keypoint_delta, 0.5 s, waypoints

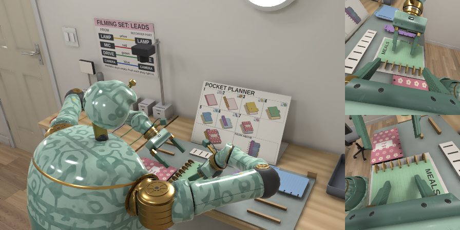R 33 896 1140, -61 69 40, 55 0 84, 64. L -50 844 1191, 66 62 -42, -54 0 -84, 110. Base. Camera 1739, -3 48 88, 100 7 0

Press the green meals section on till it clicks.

R499500501503503498503503498 L501500501500501500500501500
